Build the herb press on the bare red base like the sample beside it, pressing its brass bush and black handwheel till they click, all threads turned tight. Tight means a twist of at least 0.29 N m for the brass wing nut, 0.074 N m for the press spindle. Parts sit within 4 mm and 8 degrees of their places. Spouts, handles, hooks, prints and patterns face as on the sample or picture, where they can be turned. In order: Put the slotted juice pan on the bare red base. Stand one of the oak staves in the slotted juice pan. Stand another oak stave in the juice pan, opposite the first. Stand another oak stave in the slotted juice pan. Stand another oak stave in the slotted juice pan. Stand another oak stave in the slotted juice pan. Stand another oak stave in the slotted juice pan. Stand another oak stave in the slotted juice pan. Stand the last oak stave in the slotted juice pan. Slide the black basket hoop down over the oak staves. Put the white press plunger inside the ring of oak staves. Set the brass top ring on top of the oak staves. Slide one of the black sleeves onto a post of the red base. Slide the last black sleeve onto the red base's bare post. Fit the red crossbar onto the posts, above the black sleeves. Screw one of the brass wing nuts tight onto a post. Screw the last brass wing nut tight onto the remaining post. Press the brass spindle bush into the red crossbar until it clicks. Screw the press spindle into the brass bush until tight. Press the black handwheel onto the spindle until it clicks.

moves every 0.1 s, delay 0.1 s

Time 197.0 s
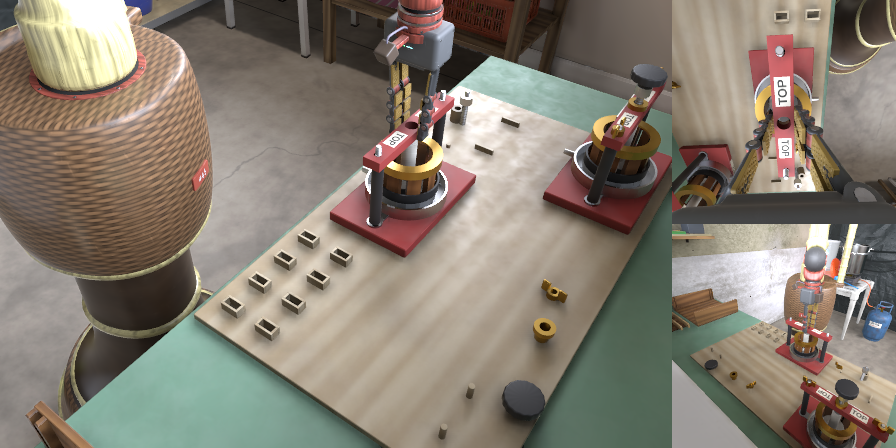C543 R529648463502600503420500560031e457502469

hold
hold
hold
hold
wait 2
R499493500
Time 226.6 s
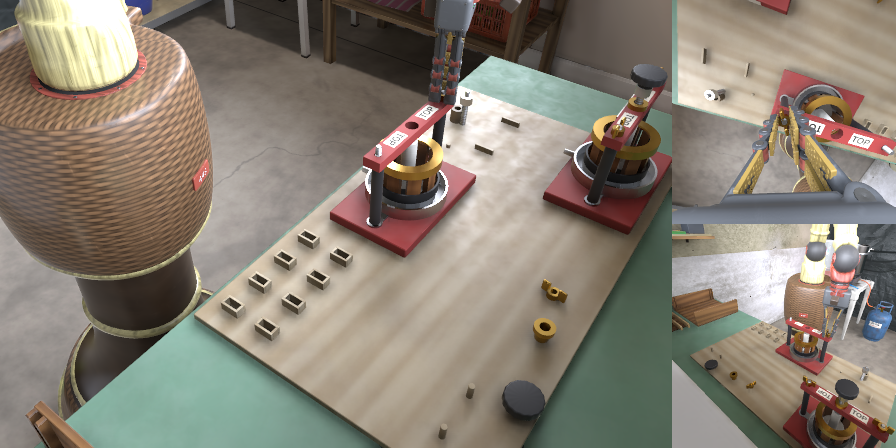C543 R545644483500600501461500408017e465505480

R499498499499554500500
R499498500499555500500
R499498500499555500500
R499498500500555500500
R499498500500555500500
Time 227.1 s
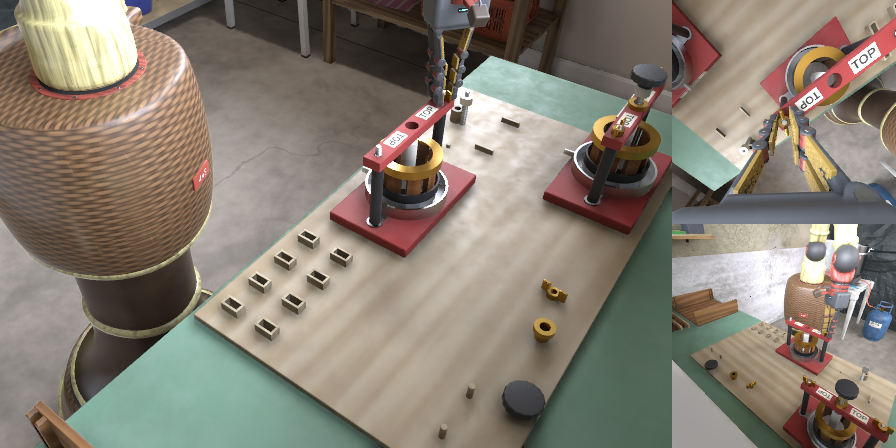C543 R544644482500600500402500482017e465505480

R499498500500555500497
R499498500499554500500
R499498500499555500500
R499498500500555500500
R499498500500555499500
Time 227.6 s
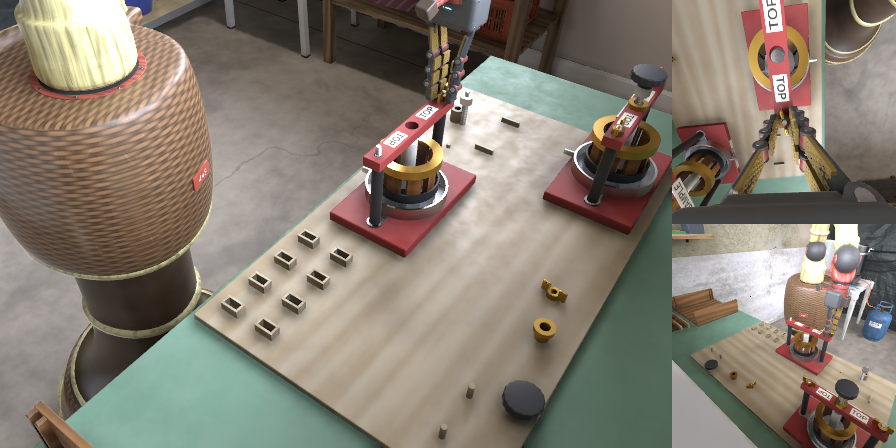C543 R544644482499600499431500573017e465506480

R499498500500555499500
R499498500500555499500
R500498500499554500500
R500498500499554500500
R500498499499555499500
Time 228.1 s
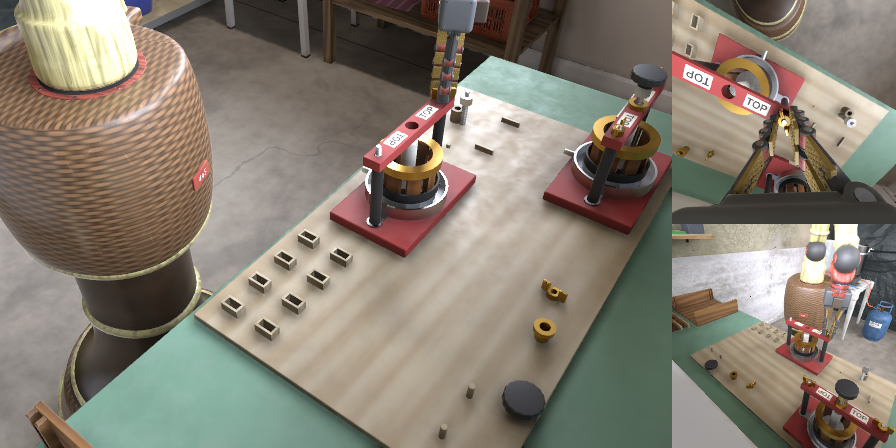C543 R544644482498600499523501597017e466506480

R499498499500555499500
R499498499500555499500
R499498499499555499500
R499498499499554500500
R499498499500552500500
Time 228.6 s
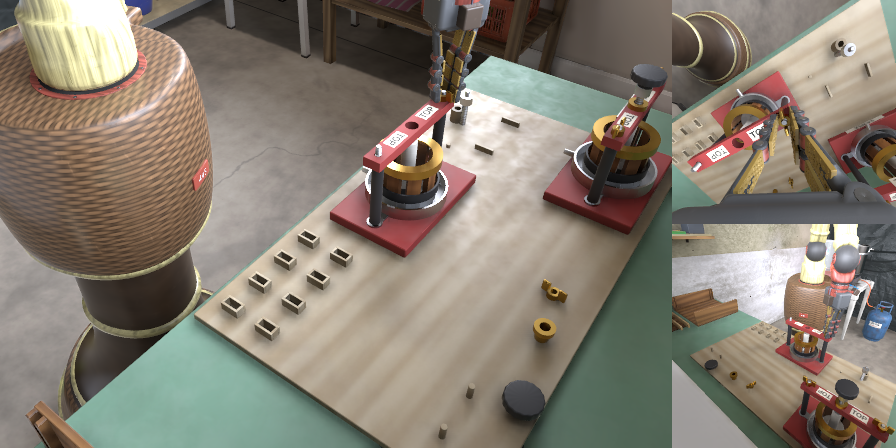C543 R544644483499600500594501534017e466506480

R499498499500549500500
R499498499499545500500
R499498499499541500500
R499498499499539500500
R499498499499539500500
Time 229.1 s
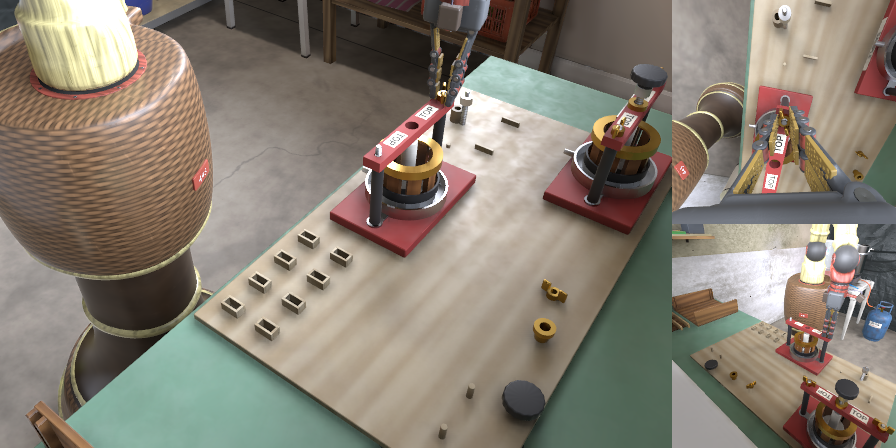C543 R544644483499600501588501453017e466506479

R499498499499539500500
R499498499499539500500
R499498499499539499500
R499498499499537499533
R499498499500523500500
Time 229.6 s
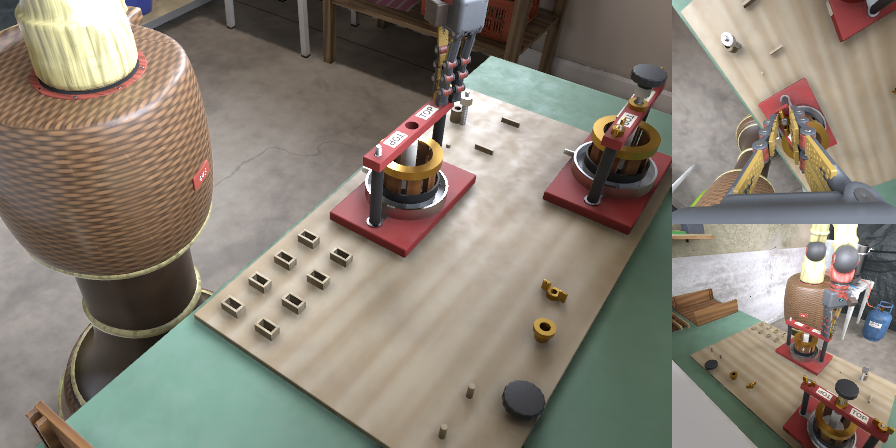C543 R544644483500600501537501407017e465506479

R499498499500509500500
hold
R498498500
hold
hold
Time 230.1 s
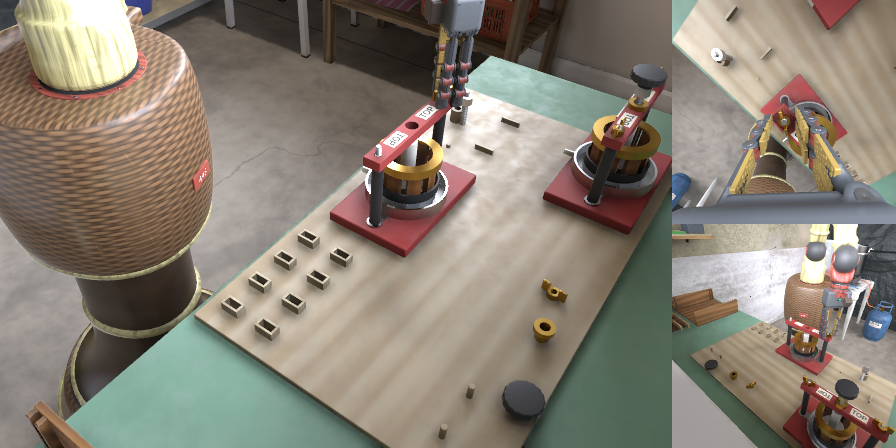C543 R545644483500600501523501403041e465506479

hold
hold
hold
R499498499500478500500
R499498499500457500500
R499498500501448500500
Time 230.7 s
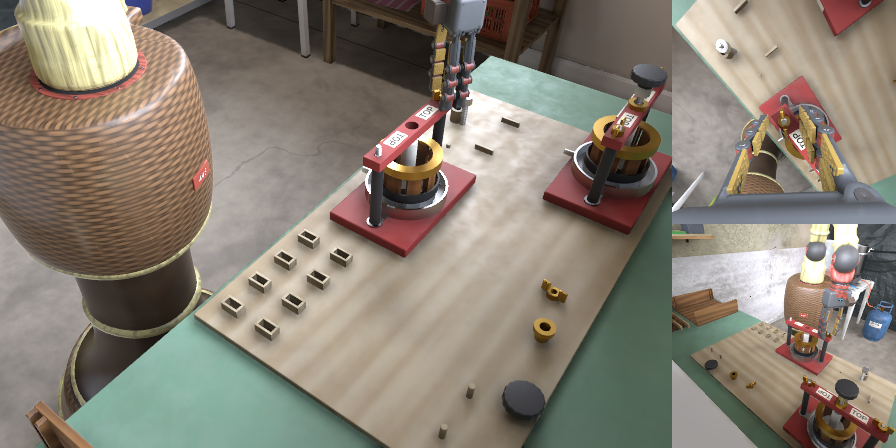C543 R545644483500600501543501410051e465506480

R498499500501447500500
R498498499501446500500
R499498499500447500500
R499498499500447500500
R499499499501447500500
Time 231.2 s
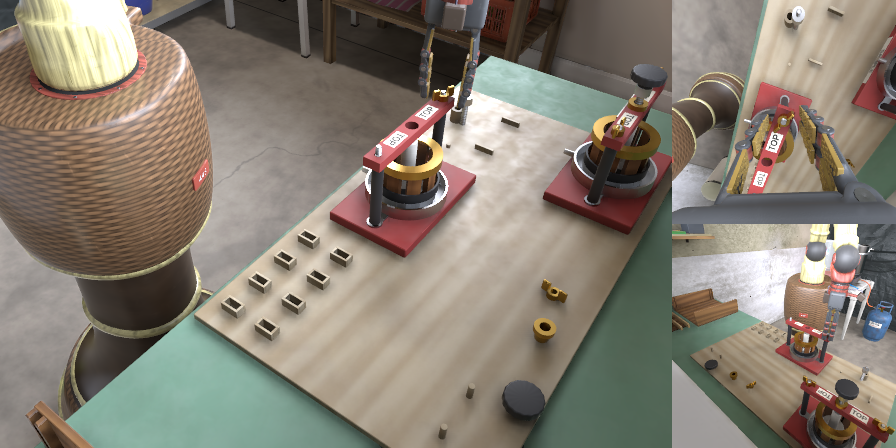C543 R545644483499600500599501483051e466506480

R499498499501447500500
R499498499501447500500
R498498499501447500500
R498498499501447500500
R499498499500447499500
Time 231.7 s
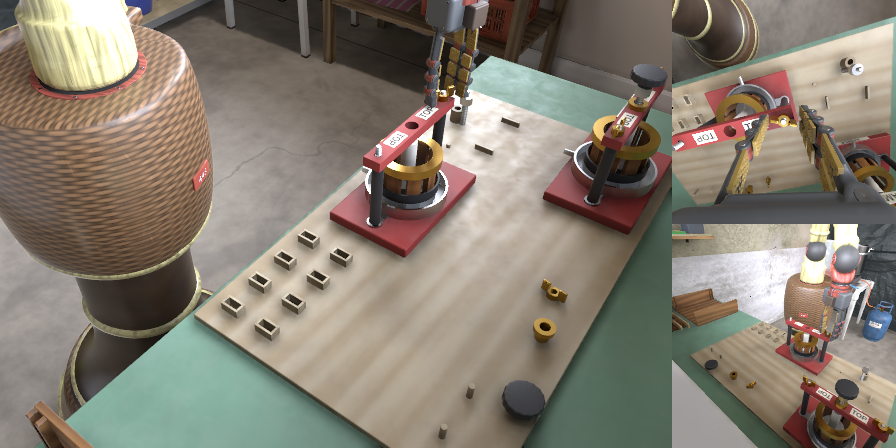C543 R544644482498600500569501572051e466506480

R499498499500447499464
R499499500500447500500
R499499499500449500500
R499498499501462500500
R499498499501478500500
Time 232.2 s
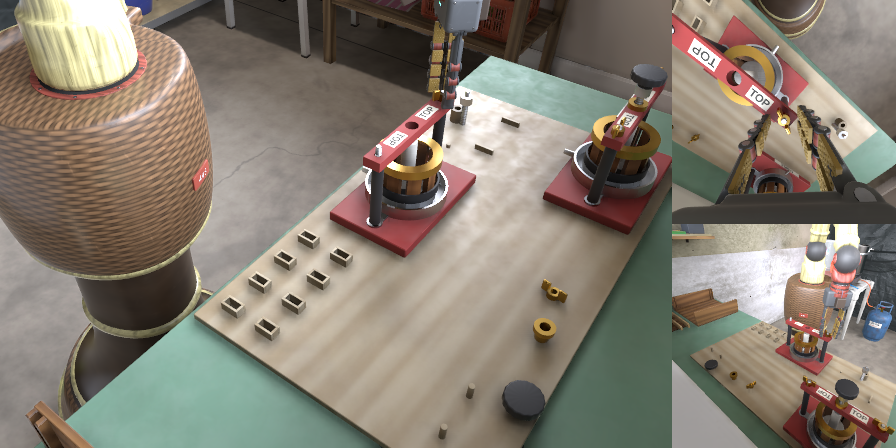C543 R545644482500600499483501599040e466506480

R498498499500491500500
hold
R499498500
R499498499500500500500
hold
R499498499500500500496
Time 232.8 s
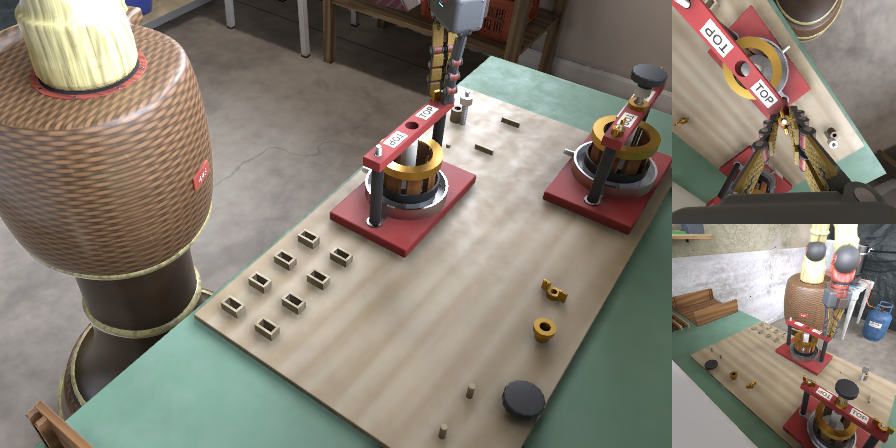C543 R545644482499600500471500596018e466506480

R499498499500503500500
R499498500500516500500
R499498500500531500500
R499498500500539500500
R499498500500540500500
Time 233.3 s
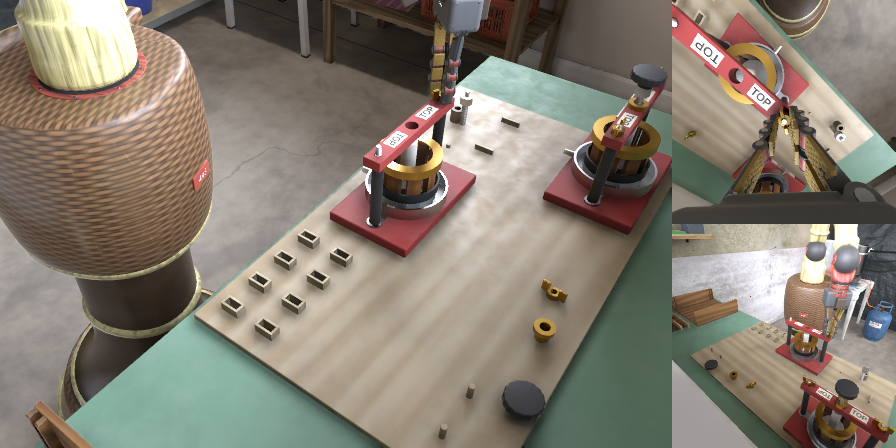C543 R545644482499600500493500600017e466506480

R499498500499540500500
R499498500499540500500
R499498500500540500500
R499498500500540500500
R499498500499540500500
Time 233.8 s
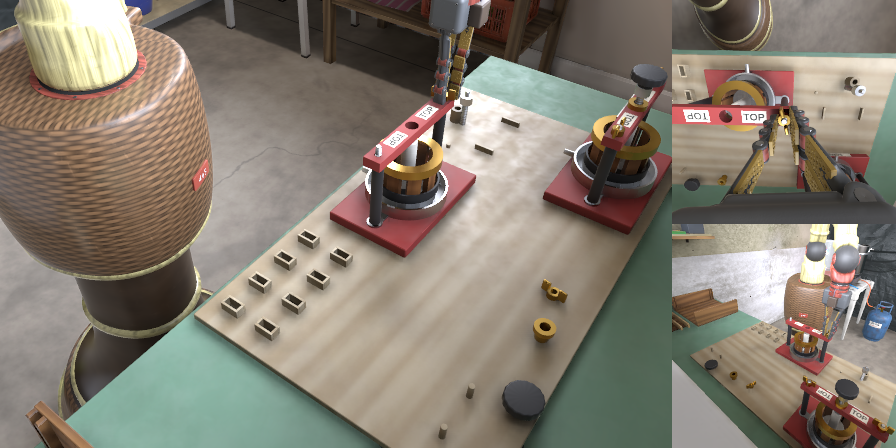C543 R544644482499600500561501579017e466506480

R499498501499540500500
R499498501499540500500
R499498501500538500500
R499498500500530499500
R499498499500488500500
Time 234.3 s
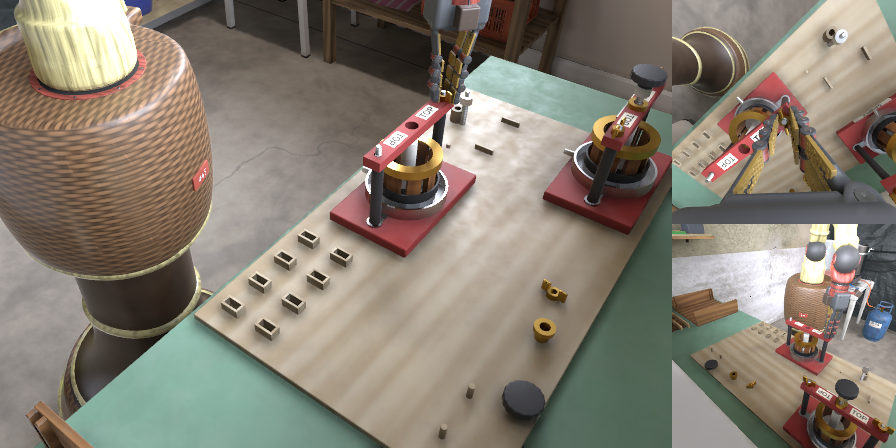C543 R544644482498600500598502520018e466506480

hold
hold
hold
hold
R499498499500520499504
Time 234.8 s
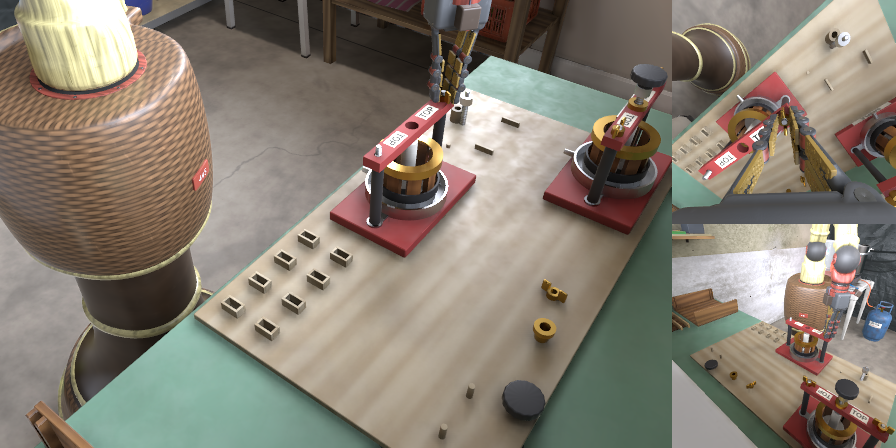C543 R544644482498600500595502530017e466506480

R499498499499537499500
R499498499499530500500
hold
hold
hold
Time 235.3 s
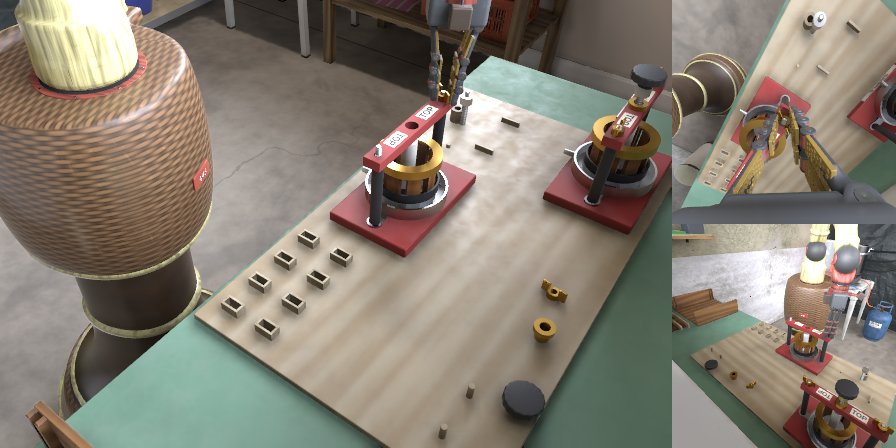C543 R544644482498600500600502497018e466506480

hold
hold
R498498499500502500511
R498497499
hold
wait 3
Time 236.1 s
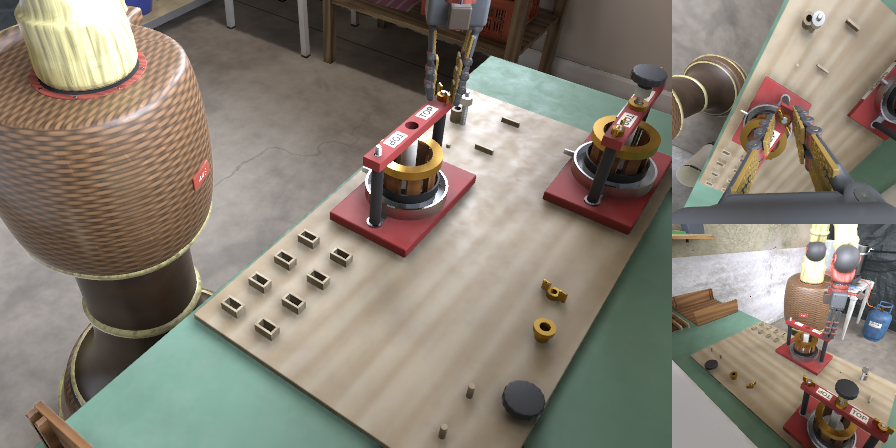C543 R544644482498600500600502495029e466506480

hold
hold
R499494500
R499488499
R500478497
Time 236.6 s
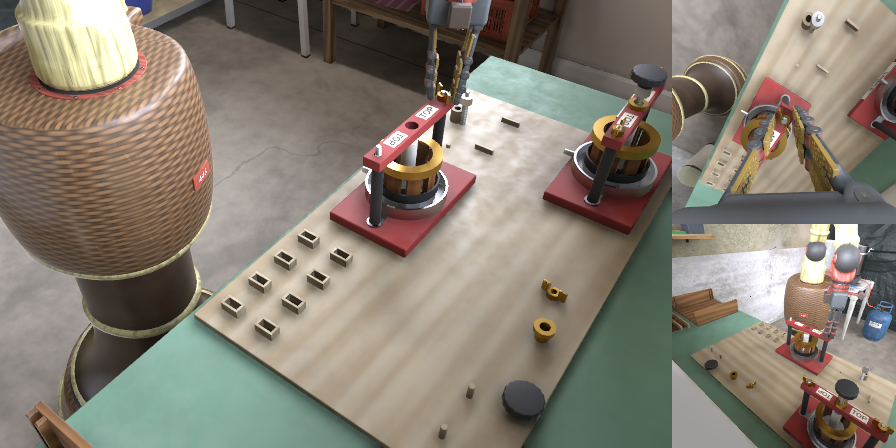C543 R544643483498600500600502495029e466506480

R501473494500498500503
R506477486500495499500
R510489477500492500500
R516505467500489500500
R520517460500486500500
